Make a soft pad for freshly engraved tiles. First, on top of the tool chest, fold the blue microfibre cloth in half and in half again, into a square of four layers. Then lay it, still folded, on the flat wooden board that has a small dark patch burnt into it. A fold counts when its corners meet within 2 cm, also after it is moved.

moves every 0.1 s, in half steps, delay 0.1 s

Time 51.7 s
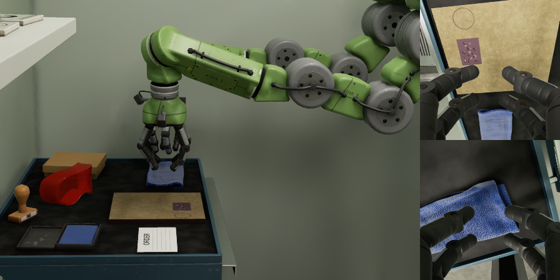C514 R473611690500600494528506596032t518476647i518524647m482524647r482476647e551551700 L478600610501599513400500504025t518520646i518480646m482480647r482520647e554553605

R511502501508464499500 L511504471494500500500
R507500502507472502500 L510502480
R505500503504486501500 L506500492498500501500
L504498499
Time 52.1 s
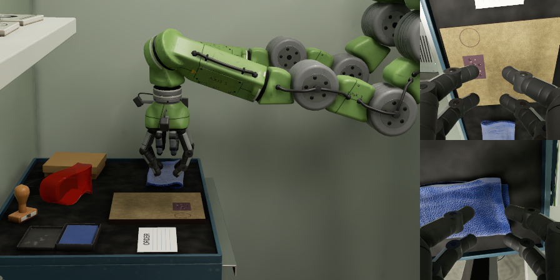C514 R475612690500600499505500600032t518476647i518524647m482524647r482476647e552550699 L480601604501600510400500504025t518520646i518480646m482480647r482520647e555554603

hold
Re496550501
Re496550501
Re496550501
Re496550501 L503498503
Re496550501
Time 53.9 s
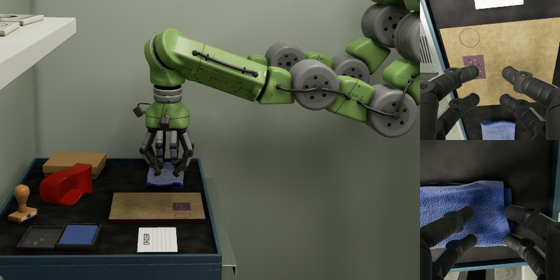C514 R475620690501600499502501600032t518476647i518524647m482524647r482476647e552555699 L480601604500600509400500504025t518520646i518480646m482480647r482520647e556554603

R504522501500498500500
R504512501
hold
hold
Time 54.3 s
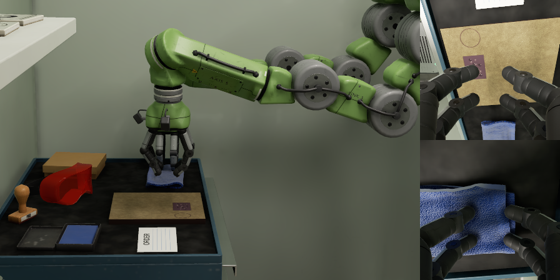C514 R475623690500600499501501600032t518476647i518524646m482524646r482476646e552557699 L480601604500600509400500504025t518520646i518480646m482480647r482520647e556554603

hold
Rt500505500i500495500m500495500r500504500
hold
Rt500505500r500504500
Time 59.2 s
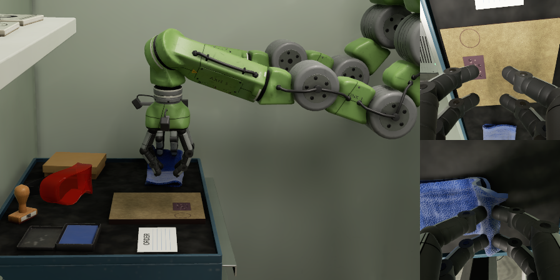C514 R475612682500600499501501600002t518490646i518509646m482509646r482491646e551552695 L480601604501600509400500504025t518520646i518480646m482480647r482520647e556554603

R503498476
R502500468
R502502461500502500500
R500506462
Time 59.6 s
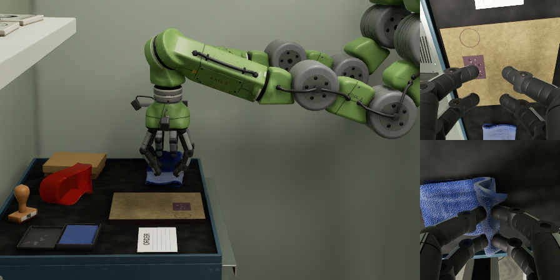C514 R475612677501600499501501600002t518490646i518509646m482509646r482491646e551552693 L480601604500600509400500504025t518520646i518480646m482480647r482520647e556554603

R501512464
R501516466498502501500
R503520470
R503522476501502502500
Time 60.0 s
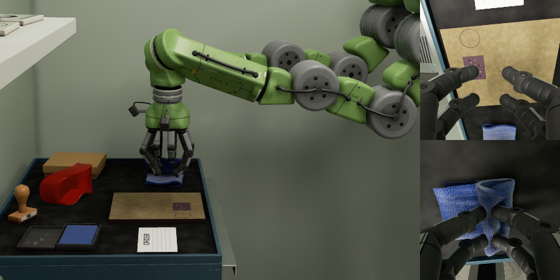C514 R474615669501600499503501600002t518490646i518509646m482509646r482491646e549552688 L480601604500600509400500504025t518520646i518480646m482480647r482520647e556554603

R504518480
R503510489
hold
hold
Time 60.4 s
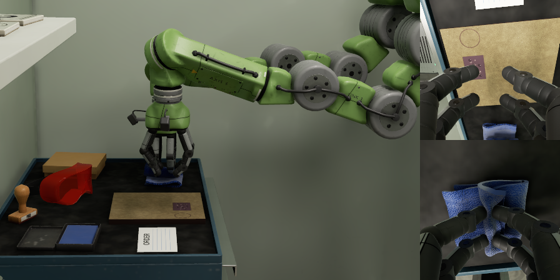C514 R474618664500600500504500600002t518490646i518509646m482509646r482491646e548554686 L480601604500600509400500504025t518520646i518480646m482480647r482520647e556554603

hold
hold
Rt500524486i500465477m500467479r500533479 Lt500503500i500497500m500497500r500503500
Rt500515492i500476486m500477487r500522487 Lt500508500i500492500m500492500r500508500
Rt500497498i500500496m500500497r500499497
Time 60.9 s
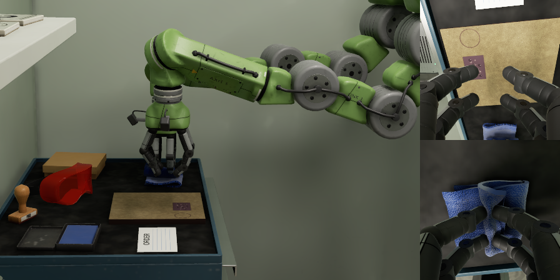C514 R474619664500600500504500600002t518490646i518509646m482509646r482491646e548554686 L480601604500600509400500504028t518522646i518478646m482479647r482521647e556554603

Rt500483501i500517500m500517501r500483501
Rt500482501i500521501m500520501r500480501
Rt500485501i500519502m500520502r500481502
Rt500495500i500508501m500515501r500492501
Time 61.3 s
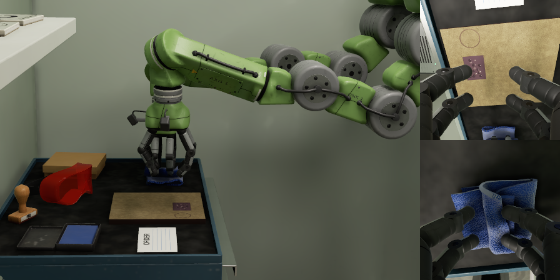C514 R474619664500600500504500600034t518474647i518524646m482524646r482476646e548554686 L480601604500600509400500504040t518528646i518472646m482472647r482528647e556554603

R505498503m500510500r500499500
Rt500501500m500506500
Ri500499500m500502500
Rt500501500m500499500
R503498501m500498500
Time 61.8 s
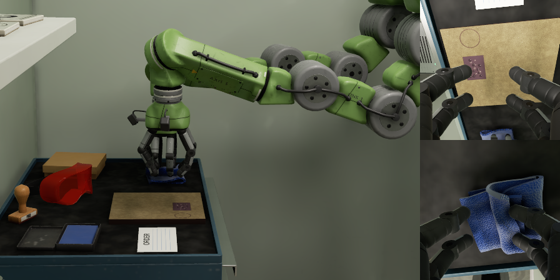C514 R474619664500600500504500600041t518471647i518529647m482534646r482472646e549554686 L480601604500600509400500504040t518528646i518472646m482472647r482528647e556554603

R503494501m500497500e496502499
R503492497m500497500
R504492494m500496500 L503498503500504500500
R503490491m500496500 L501496515499516503500
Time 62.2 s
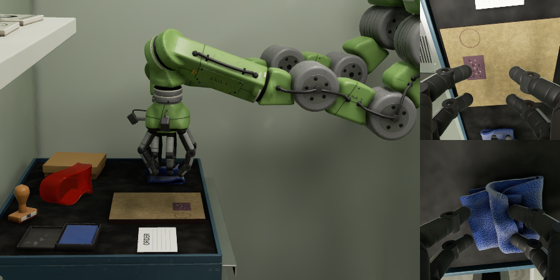C514 R474618664500600500504500600040t518472647i518528647m482532646r482472646e549555686 L480601604501600509400500504040t518528646i518472646m482472647r482528647e556554603

R503488491 L499496530497530503500
R503484491 L499496540497536503500
R503478495 L498496545499536503500
R503470514 L499496549499538503500
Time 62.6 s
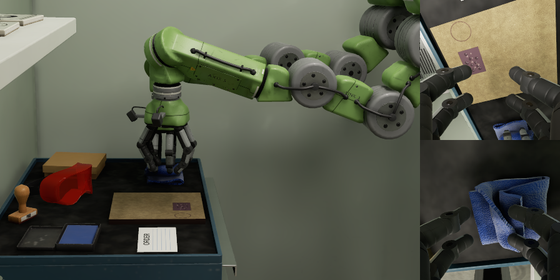C514 R474615661500600500504500600040t518472647i518528647m482528646r482472646e548553684 L479601611501600508403499526040t518528646i518472646m482472647r482528647e555553606

R505462534 L498496551499538504500
R507458553 L497496556499536504500
R508452563 L499498559497536503500
R513456570 L497500560497538503500
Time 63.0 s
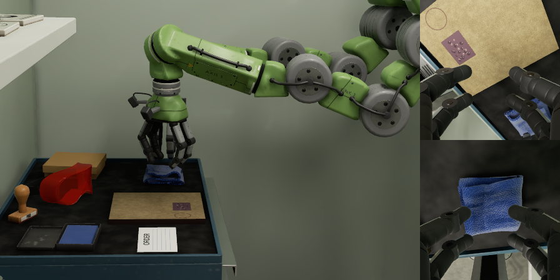C514 R474607669500600500504500600040t518472647i518528647m482528646r482472646e549550688 L478600622500600506415497552040t518528646i518472646m482472647r482528647e554552611

R517464577 L497500560499538503500
R524472585 L497502560499536503500
R528480590 L497506560499536503500
R532488590 L496508558499538503500
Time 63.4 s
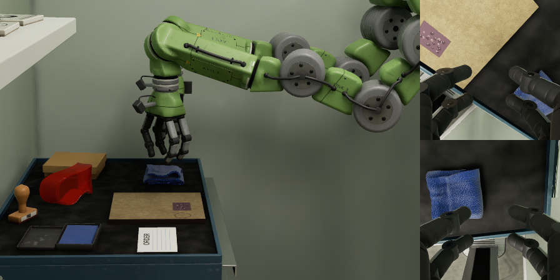C514 R478599686500600499504501600040t518472647i518528647m482528646r482472646e554547696 L477601635501600504433497574040t518528646i518472646m482472647r482528647e552550618

R534494590e510498524 L498508558499538503500e479530532
R535500585e508498523 L497510556499536503500e481534532
R533502582e509502520 L497514554499536503500e483518531
R532502572 L496512552499538503500e485502530
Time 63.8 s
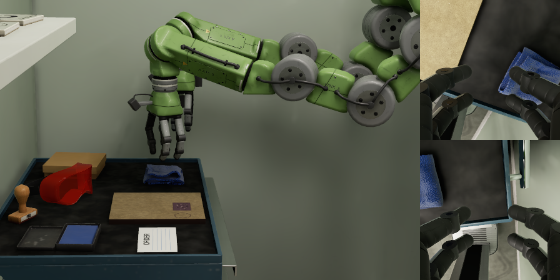C514 R484598705500600500504500600040t518472647i518528647m482528646r482472646e560548705 L475603648500600503456498590040t518528646i518472646m482472647r482528647e549553625

R528504558 L499512549499536503500
R517502532 L498510545499536503500
L499510540498538501500
Re481540500 L499510534498538501500e486498521
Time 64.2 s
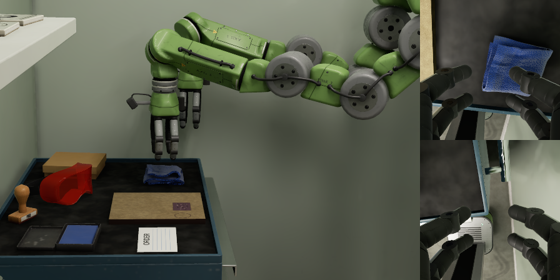C514 R489599716500600499504501600040t518472647i518528647m482528646r482472646e565550710 L474606658500600501484499599040t518528646i518472646m482472647r482528647e547553631

Re481540500 L499508528501534502500e489504518
Re481542500 L501504515501520502500e492502509
L503500503
hold
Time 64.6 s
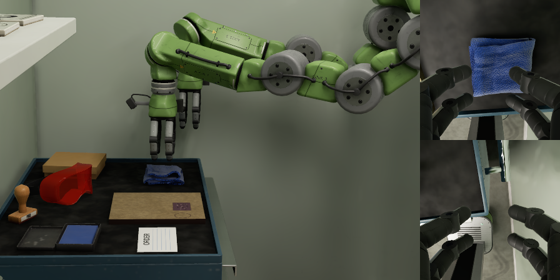C514 R488599716500600500504500600040t518472647i518528647m482528646r482472646e565550710 L473608664500600500504500600040t518528646i518472646m482472647r482528647e545552635

L505498496500500500500
hold
Re482542502
hold
R501498497 L503498497
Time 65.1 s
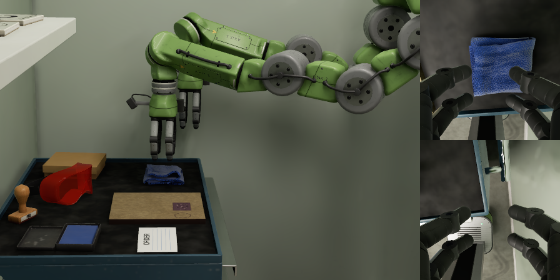C514 R488599716500600500504500600040t518472647i518528647m482528646r482472646e565550710 L474608664500600500504500600040t518528646i518472646m482472647r482528647e546552635

R501498496 L503498495
Re481542500
hold
hold
L505510503
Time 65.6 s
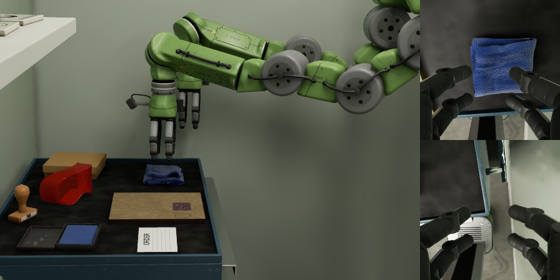C514 R488599715500600500504500600040t518472647i518528647m482528646r482472646e564549710 L473608663500600500504500600040t518528646i518472646m482472647r482528647e545552635

L505522509
L506530511
L505532509e501506504
L506536504
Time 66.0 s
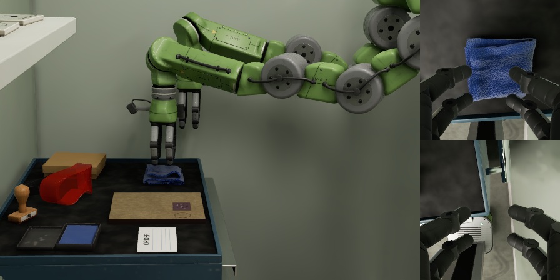C514 R488599715500600500504500600040t518472647i518528647m482528646r482472646e564550710 L474613665500600500504500600040t518528646i518472646m482472647r482528647e545554636

L504536501
L503534497501498502500
L503526495
L503516495
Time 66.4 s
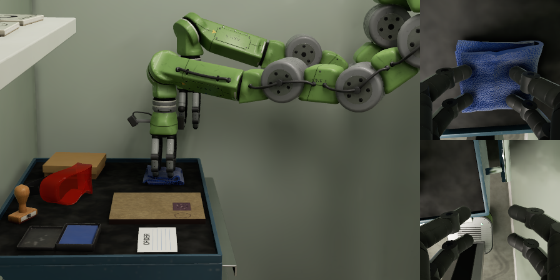C514 R488599715500600500504500600040t518472647i518528647m482528646r482472646e565549710 L474621666500600500503500600040t518528646i518472646m482472647r482528647e546557636

hold
Lm500499500r500501500
hold
Lt500498500i500502500m500502500r500497500
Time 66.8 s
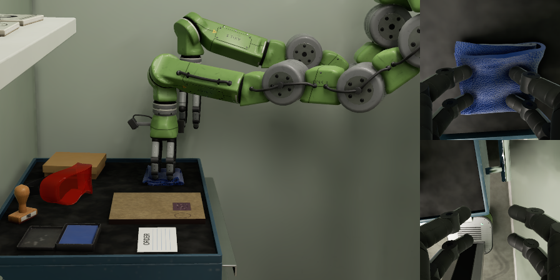C514 R488599715500600500504500600040t518472647i518528647m482528646r482472646e564549710 L474622666499600500503500600040t518528646i518472646m482473646r482527647e546558636

Lt500496500i500504500m500504500r500496500
Lm500504500r500496500
Lt500496500i500504500m500504500r500496500
L505506496499500498500t500496500i500504500m500504500r500496500
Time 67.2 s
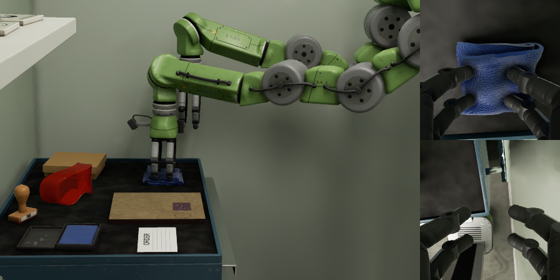C514 R488599715500600500504500600040t518472647i518528647m482528646r482472646e564549710 L474622666499600500503500600035t518525646i518475646m482475646r482525646e546558636

Lt500496500m500504500r500496500
Lt500496500i500504500m500504500r500496500
Lt500496500m500504500r500496500
Lt500496500i500504500m500504500r500496500
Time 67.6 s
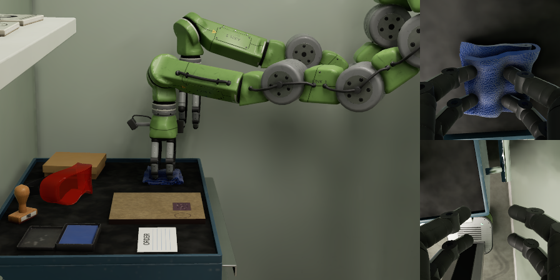C514 R488599715500600500504500600040t518472647i518528647m482528646r482472646e564549710 L474622666500600500503500600027t518521646i518478646m482479646r482521646e545558636

Lt500496500m500504500r500496500
Lt500495500i500504500m500504500r500496500
Lt500495500m500505500r500495500
Lt500495500i500504500r500495500
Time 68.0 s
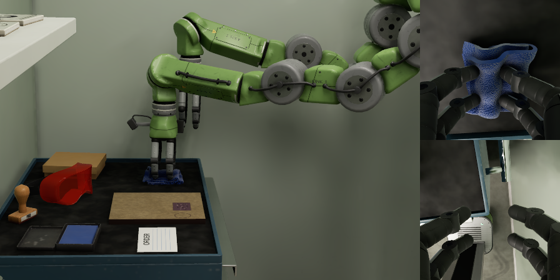C514 R488599715500600500504500600040t518472647i518528647m482528646r482472646e564549710 L474622666500600500503500600021t518517647i518481646m482482647r482519647e545558636

Lt500494500i500505500m500506500r500495500
Lt500494500r500494500
Lt500498499i500506499m500507499r500493499
Li500507499m500508499r500493499
Lm500503499r500497499
Li500504500
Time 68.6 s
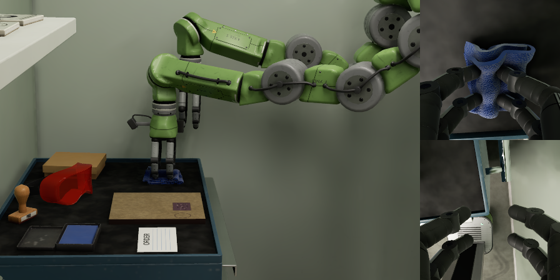C514 R488599715500600500504500600040t518472647i518528647m482528646r482472646e564549710 L474622666500600500503500600016t518515647i518483647m482484648r482516648e545558636

Lt500488496i500515494m500517493r500483493
Lt500479490i500528486m500530485r500470485
Lt500473485i500536478m500538477r500462477
L505506496
Lt500476487
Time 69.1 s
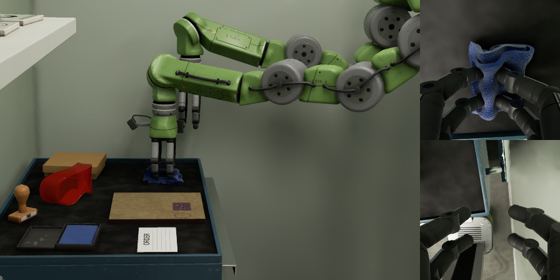C514 R488599715500600500504500600040t518472647i518528647m482528646r482472646e564549710 L474622666500600500503500600008t518511645i518487645m482488646r482512646e545558636

Li500533480r500465479
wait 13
L505504496
L505492496
L505480496
L504468492
L504462488
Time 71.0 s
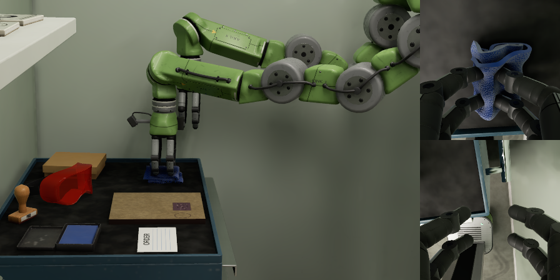C514 R488599715500600500504500600040t518472647i518528647m482528646r482472646e564549710 L474619665500600500503500600008t518510645i518487645m482488646r482511646e546557636

L505462484
L505470484
L503482489
L503494495
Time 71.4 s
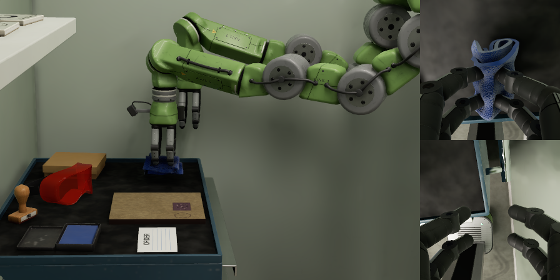C514 R488599715500600500504500600040t518472647i518528647m482528646r482472646e565549710 L474612663500600500503500600008t518510645i518487645m482488646r482511646e546555634

hold
R502498499
hold
hold
hold
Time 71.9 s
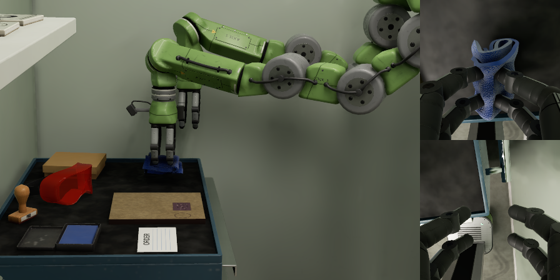C514 R488599715500600500504500600040t518472647i518528647m482528646r482472646e564549710 L474612662500600500503500600008t518510645i518487645m482488646r482511646e546554634

hold
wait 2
L503494472
L503490444
L504490423
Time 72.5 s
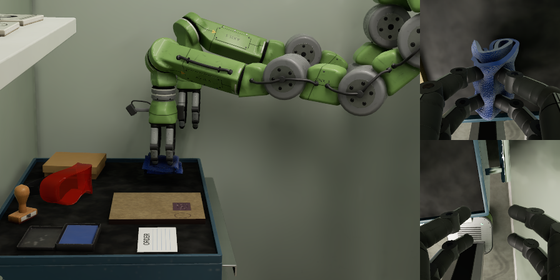C514 R488599715500600500504500600040t518472647i518528647m482528646r482472646e564549710 L474611659500600500503500600008t518510645i518487645m482488646r482511646e546554633

L503490413
L501490403
L502492398
L503498396
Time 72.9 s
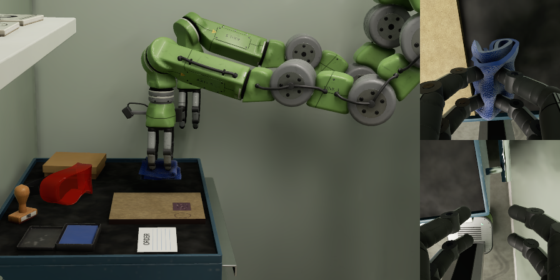C514 R488599715500600500504500600040t518472647i518528647m482528646r482472646e565549710 L473610640500600500503500600008t518510645i518487645m482488646r482511646e548556624

L502504398
L501514407
L502524417
L503532432
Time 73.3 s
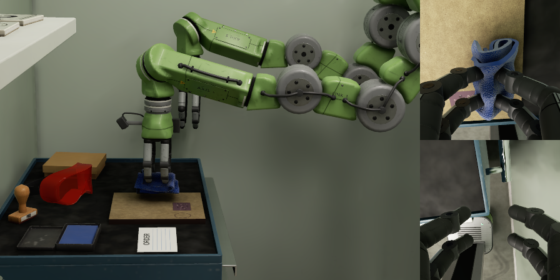C514 R488599715500600500504500600040t518472647i518528647m482528646r482472646e564549710 L473612618500600501503499600008t518510645i518487645m482488646r482511646e550558613

L502534449
L503520472
hold
hold
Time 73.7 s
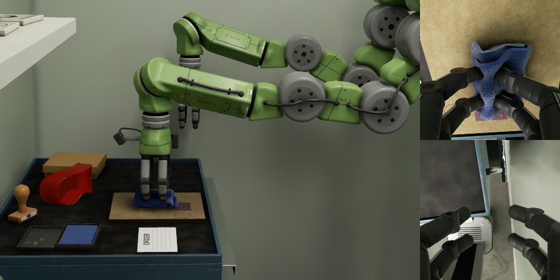C514 R488599715500600500504500600040t518472647i518528647m482528646r482472646e564549710 L473617609500600500503499600008t518510645i518487645m482488646r482511646e550561608

hold
Lt500481489i500529483m500531482r500470482
Lt500497496i500511494m500512493r500489493
Lt500515501i500489500m500488500r500513500
Lt500521502i500480502m500479501r500521501
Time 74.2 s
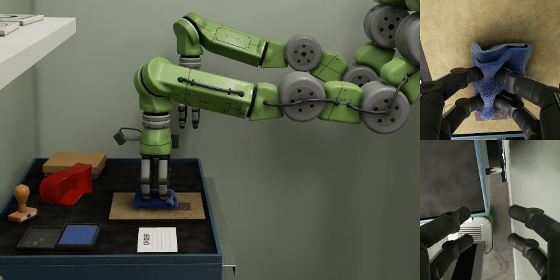C514 R488599715500600500504500600040t518472647i518528647m482528646r482472646e564549710 L473617609500600500503500600009t518512645i518487645m482488646r482512646e550561608

Lt500521502i500478502m500478501r500523502
Lt501516501i500486501m500486501r500519501
Lt501510500i500495500m500496500r500513500
Lt500505499i500500499
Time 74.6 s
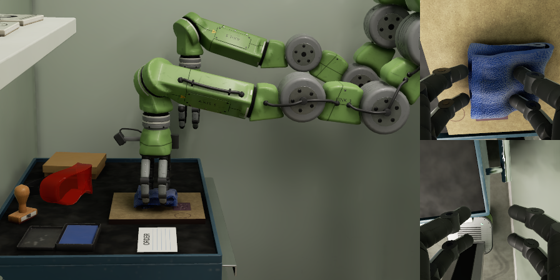C514 R488599715500600500504500600040t518472647i518528647m482528646r482472646e564549710 L473617609500600500503500600053t518535647i518467647m482466647r482534647e550561608

Lt500495499i500507499m500506499r500494499
Lt500484497i500519496m500518496r500478496
Lt500475494i500530490m500530490r500465490
Lt500477493i500529489m500529489r500468489
